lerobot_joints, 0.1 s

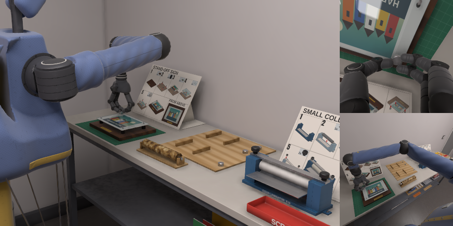R joints 96 -8 -98 75 -83 8 71, 730 291 60, 0 0 -100, -22 97 0, 11, tips 0 -18 158, 15 18 160, -15 11 160. Torso joints 694. Camera -678 -1639 766, 64 71 -29, 74 -67 1
{"j1.pos": 96.1, "j2.pos": -8.0, "j3.pos": -98.5, "j4.pos": 75.3, "j5.pos": -82.8, "j6.pos": 8.1, "j7.pos": 70.5, "grip.pos": 7, "thumb_x.pos": 0.0, "thumb_y.pos": -18.5, "thumb_z.pos": 158.3, "index_x.pos": 15.2, "index_y.pos": 18.3, "index_z.pos": 160.3, "middle_x.pos": -15.2, "middle_y.pos": 11.0, "middle_z.pos": 160.1, "t1.pos": 694.2}

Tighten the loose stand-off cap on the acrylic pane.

{"j1.pos": 95.2, "j2.pos": -7.6, "j3.pos": -97.2, "j4.pos": 75.8, "j5.pos": -83.7, "j6.pos": 7.0, "j7.pos": 94.9, "grip.pos": 0, "thumb_x.pos": 0.0, "thumb_y.pos": -14.9, "thumb_z.pos": 156.4, "index_x.pos": 15.2, "index_y.pos": 15.2, "index_z.pos": 158.7, "middle_x.pos": -15.2, "middle_y.pos": 8.9, "middle_z.pos": 159.5, "t1.pos": 694.3}
